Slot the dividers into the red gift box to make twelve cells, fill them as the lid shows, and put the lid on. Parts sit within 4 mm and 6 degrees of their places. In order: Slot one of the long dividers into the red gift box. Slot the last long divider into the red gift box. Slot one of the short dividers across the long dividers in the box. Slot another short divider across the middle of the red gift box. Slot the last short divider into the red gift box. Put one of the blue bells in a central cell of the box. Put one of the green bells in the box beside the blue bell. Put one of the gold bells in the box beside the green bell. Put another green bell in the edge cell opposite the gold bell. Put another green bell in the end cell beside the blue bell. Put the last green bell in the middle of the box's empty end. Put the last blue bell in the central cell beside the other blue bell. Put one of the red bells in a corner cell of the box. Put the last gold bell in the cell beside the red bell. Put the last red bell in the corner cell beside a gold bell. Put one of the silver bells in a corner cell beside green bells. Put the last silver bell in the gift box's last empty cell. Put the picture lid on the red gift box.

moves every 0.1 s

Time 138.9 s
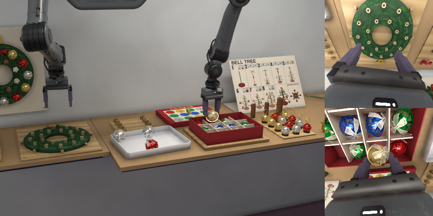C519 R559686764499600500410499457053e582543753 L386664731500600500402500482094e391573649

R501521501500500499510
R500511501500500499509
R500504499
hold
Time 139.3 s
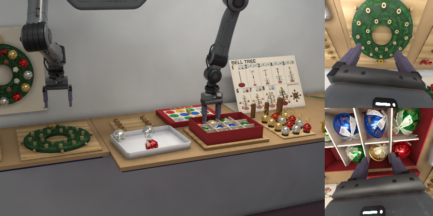C519 R559690765500600500410500457062e579548755 L386664731500600500402500482094e391573649

hold
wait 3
R499487500
R497475498
R492475493500502500500
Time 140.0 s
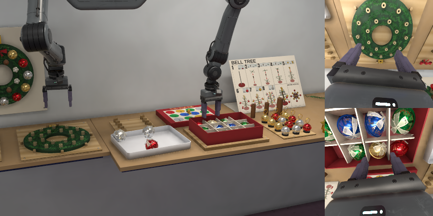C519 R559685764500600500410500457062e581543754 L386664732500600500402500482094e391573649

R484483485500504500500
R473493477500505501500
R466500470500507501500
R462503467500508500500
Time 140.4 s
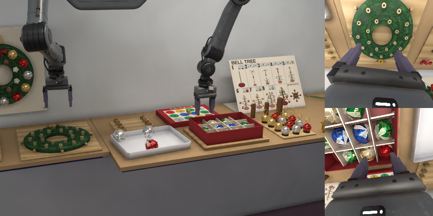C519 R548681755500600500407500464062e582542752 L386664732500600500402500482094e391573649

R462503466500508500500
R461502467500508500500
R462502467500509500500
R462503467500509500500
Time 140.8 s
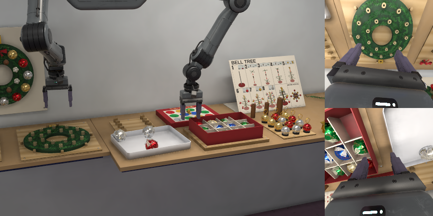C519 R532682740500600500403500477062e580550749 L386664731500600500402500482094e391573649

R462503466500508500500e488526492
R461503467500508500500e486527491
R461503468500508500500e484528488
R462503466500508500500e482528485
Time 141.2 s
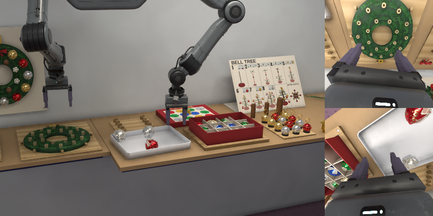C519 R515683725500600500401500490062e574562744 L386664732500600500402500482094e390573649

R462503466501508500500e480529483
R462502467500508500500e477529482
R463502468500508500500e476528482
R467502471500507500500e475525482
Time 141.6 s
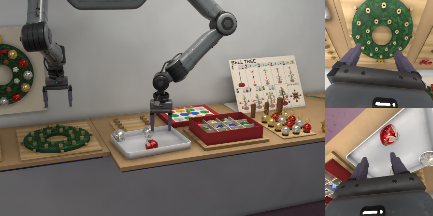C519 R498684710500600500400500502062e564575736 L386664732500600500402500482094e391573649

R472502476500506500500e478520485
R484501486
hold
hold
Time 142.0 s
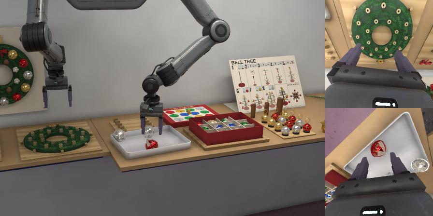C519 R490685703500600500400500508062e558580732 L386664731500600500402500482094e391573649

hold
R499513500
R500525500
R500528500
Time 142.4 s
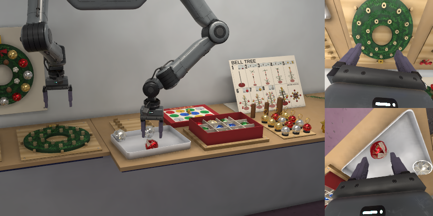C519 R490690703500600500400500507062e556582731 L386664731500600500402500482094e391573649

R500524500
R500514500
R500505500
hold
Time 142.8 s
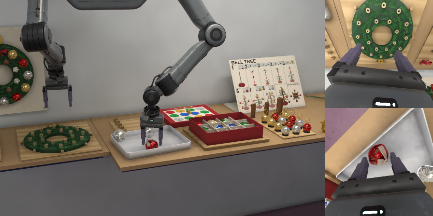C519 R491697703500600500400500507062e553584729 L386664731500600500402500482094e391573649

R500499500500500500480
hold
hold
hold
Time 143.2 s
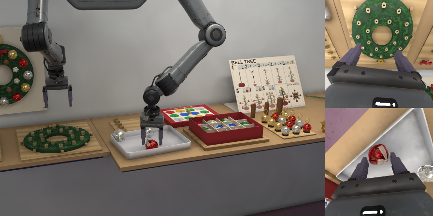C519 R491697703500600500400500507060e553584729 L386664731500600500402500482094e391573649

hold
hold
hold
hold
R500485500
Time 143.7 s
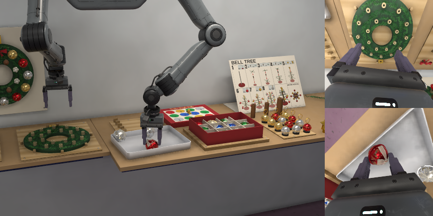C519 R490696703500600500400500507053e553584729 L386664731500600500402500482094e391573649

R501469501e513490508
R506460502e518486512
R512458505500499500500e521483512
R524466508500493500500e525477514
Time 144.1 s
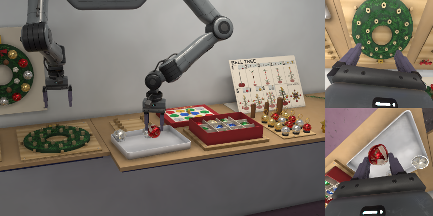C519 R494679705500600499400500505053e561578734 L386664731500600500402500482094e391573649

R536478512501487500500e527472517
R545489515501485500500e528467518
R550497517500484500500e527464517
R552500518500484500500e525463516
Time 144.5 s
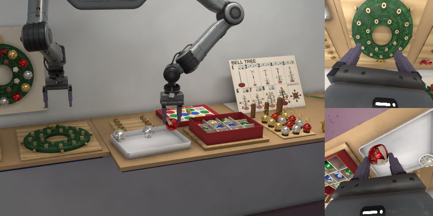C519 R514675712500600500402500482053e573564741 L386664731500600500402500482094e391573649

R551500517500484500500
R551500517500484500500
R551500517499484500500
R552500517499484500500
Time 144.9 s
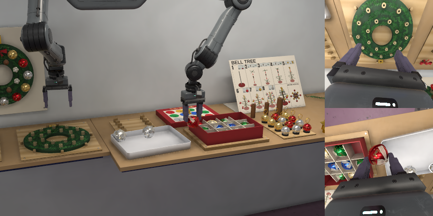C519 R537675720500600500409500458053e581548746 L386664731500600500402500482094e391573649

R551500518500484500500
R551500517500484499500
R551500517500484500500
R551500518500484500500
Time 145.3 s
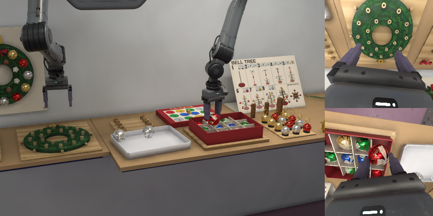C519 R560675728500600500422500437053e585537748 L386664731500600500402500482094e391573649

R551500518500485500500
R550500517500485500500
R551500517500484500500
R551500517501484500500
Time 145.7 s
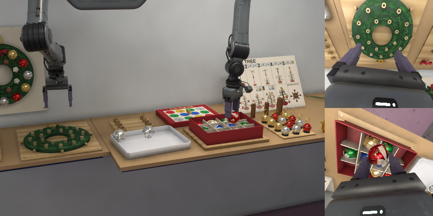C519 R582675736500600500440500420053e586531748 L386664731500600500402500482094e391573649

R550501517501484499500
R544506515500485499500
R537513513500487500500
R525523509500492500500
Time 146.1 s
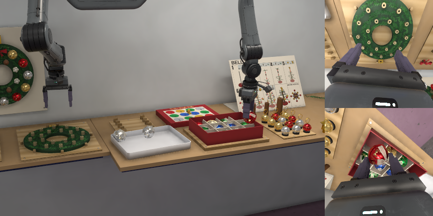C519 R601679742500600500458500409053e586534749 L386664732500600500402500482094e391573649

R513530504e489535504
R504529501
R501522502500500499510
R501512500500500499507
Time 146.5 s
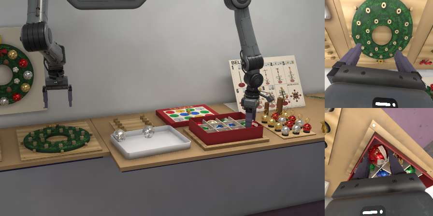C519 R602690743500600500459500409053e581547749 L386664731500600500402500482094e391573649

hold
R500500499500500500500
hold
hold
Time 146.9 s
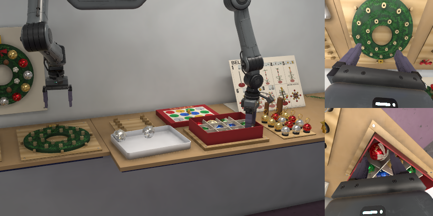C519 R602690743500600500459500409060e580548749 L386664731500600500402500482094e391573649

hold
hold
R498486500
R495474500500501500500
R487475499500504500500
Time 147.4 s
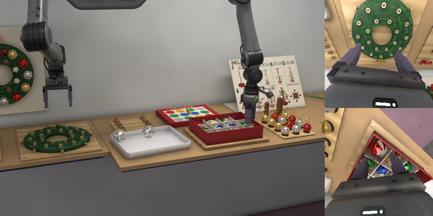C519 R601683743500600500457500410060e583541750 L386664732500600500402500482094e391573649

R472484497500508500503
R457493497500511501500
R449499496500513501500
R446502495500514500500
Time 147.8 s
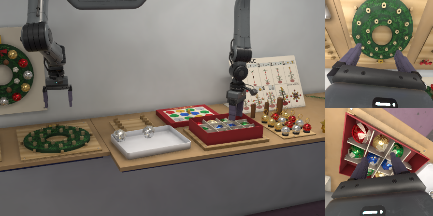C519 R582680741500600500442500418063e585535750 L386664732500600500402500482094e391573649

R445503494500515500500
R445502494500515500500
R445502494500515500500
R445502495500514500500e494517505
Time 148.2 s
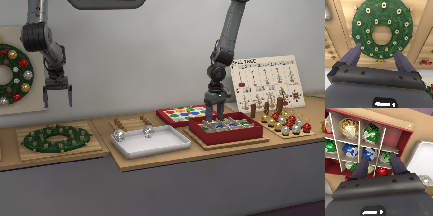C519 R557681738500600500425500434063e584539750 L386664731500600500402500482094e391573649

R445502495500514500500
R446502496500515501500
R446502494500515501500
R445502494500514500500
